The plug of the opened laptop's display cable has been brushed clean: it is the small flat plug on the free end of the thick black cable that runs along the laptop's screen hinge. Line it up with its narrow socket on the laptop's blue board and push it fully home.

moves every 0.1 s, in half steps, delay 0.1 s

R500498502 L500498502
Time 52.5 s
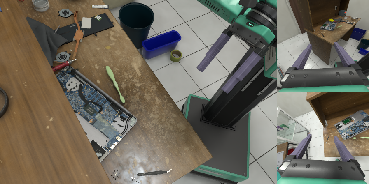C560 R554619331449566444461540583080e547615415 L643656270409534525525494597080e725661319

R496500501500502498500
R485506500498506492494
R472512497498510486500
R459520494499514482488
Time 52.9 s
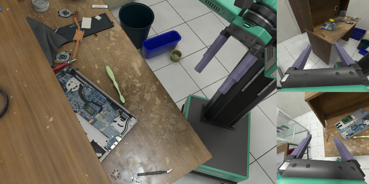C560 R551621331451568446467543584074e548615417 L643656270409534525525494597080e725661319

R444532492498518478500
R432548493499522473493
R426562494499526471500
R425572498499528471494
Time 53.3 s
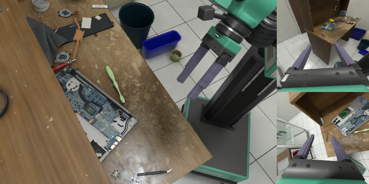C560 R539629329456576452486547587061e550615420 L643656270409534525525494597080e725661319

R431580503501528471500
R438588508501530471494e500504502
R450592513501530473500
R466594521502530475494
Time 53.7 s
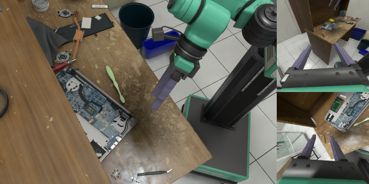C560 R523650329466586463520545587049e552615421 L643656270409534525525494597080e725661319

R485594531504532476500
R501590537504532476494
R510582539504532476500e505502505
R514576540507534478494e503500505
